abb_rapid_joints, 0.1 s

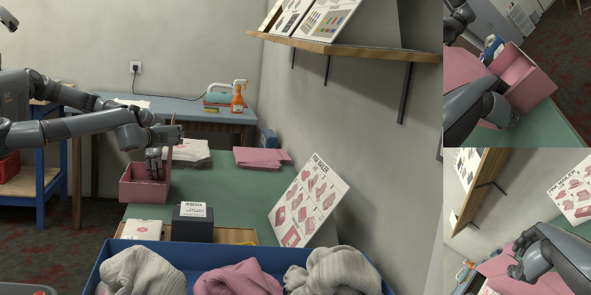R joints 53 64 -42 88 141 -29 27, 689 -119 273, -6 99 -11, 100 5 -3, 27, tips 17 26 124, 26 69 124, 6 69 124, -14 68 121. L joints 49 53 -49 93 96 -57 -54, 610 123 27, 16 -6 -99, -6 100 -7, 4, tips 16 -40 123, 25 -60 124, 6 -62 122, -14 -63 120. Torso joints 587. Base. Camera 848 -1641 626, 1 97 -26, 100 1 8
T_ROB_R: MoveAbsJ [52.8,64.1,-41.9,88.4,140.7,-29.3,26.9], vmax, fine, tool0;
T_ROB_R: g_MoveTo 26.8;
T_ROB_R: Set_thumb [17.0,25.8,123.6];
T_ROB_R: Set_index [25.6,69.3,124.2];
T_ROB_R: Set_middle [5.6,68.9,124.3];
T_ROB_R: Set_ring [-14.5,68.0,120.9];
T_ROB_L: MoveAbsJ [48.5,53.3,-48.8,93.0,96.3,-57.5,-53.8], vmax, fine, tool0;
T_ROB_L: g_MoveTo 3.8;
T_ROB_L: Set_thumb [15.7,-40.3,123.0];
T_ROB_L: Set_index [24.7,-59.6,123.9];
T_ROB_L: Set_middle [5.6,-61.6,122.5];
T_ROB_L: Set_ring [-14.0,-62.5,120.3];
Set_torso [587.0];
Set_base [0.0,0.0,0.0];

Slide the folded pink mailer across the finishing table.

T_ROB_R: MoveAbsJ [54.4,62.7,-44.5,89.7,138.6,-26.1,29.1], vmax, fine, tool0;
T_ROB_R: g_MoveTo 19.4;
T_ROB_R: Set_thumb [17.0,30.2,123.6];
T_ROB_R: Set_index [25.6,66.4,124.2];
T_ROB_R: Set_middle [5.6,64.0,124.3];
T_ROB_R: Set_ring [-14.5,63.2,120.9];
T_ROB_L: MoveAbsJ [48.4,52.6,-49.4,92.2,96.1,-57.4,-54.2], vmax, fine, tool0;
T_ROB_L: g_MoveTo 0.0;
T_ROB_L: Set_thumb [20.7,-67.4,110.3];
T_ROB_L: Set_index [22.9,-44.6,118.2];
T_ROB_L: Set_middle [5.6,-58.3,121.9];
T_ROB_L: Set_ring [-14.1,-60.3,119.6];
